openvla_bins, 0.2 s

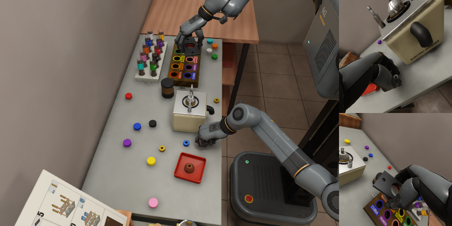R 84 -274 1050, 1 65 76, -98 15 -11, 52, tips 17 9 124, 26 78 125, 6 77 125, -14 43 57. L 148 114 982, 3 64 76, 99 7 -9, 11, tips 17 -32 124, 25 -60 124, 6 -59 125, -13 -40 62. Base. Camera 1642, -2 -65 -76

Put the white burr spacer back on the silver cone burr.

128 128 128 128 128 128 99 128 128 128 128 128 128 128 128 128 128 128 128 128 126 126 128 128 128 0 128 128 128 128 128 128 128 128 128 128 128 127 128 128 128
